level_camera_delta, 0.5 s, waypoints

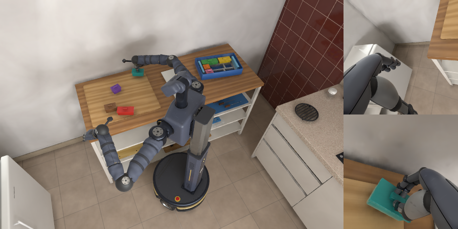R -286 1485 1640, 0 100 0, 1 0 100, 10, tips 16 36 123, 24 61 125, 7 61 124, -10 40 60, -21 40 55. L -463 1330 810, 0 100 0, 91 0 -41, 96, tips 15 12 123, 21 -106 124, 4 -106 125, -13 -107 122, -28 -104 102. Base. Camera 1572, 1 79 61, 100 -1 0

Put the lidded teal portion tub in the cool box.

R572440504500498500490t502522491i498487495m499488494r499502497l500502496 L500500499500500500500 B500500500
